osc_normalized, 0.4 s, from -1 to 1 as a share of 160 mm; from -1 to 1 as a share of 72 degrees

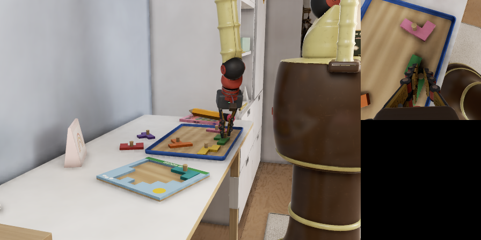R 388 -5 42, 19 -33 -92, -87 -49 -1, 13. Camera -53 1347 400, 42 -88 -22, -91 -42 -1

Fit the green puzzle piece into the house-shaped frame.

[0.003, 0.000, 0.140, 0.000, 0.000, 0.000, 0.90]
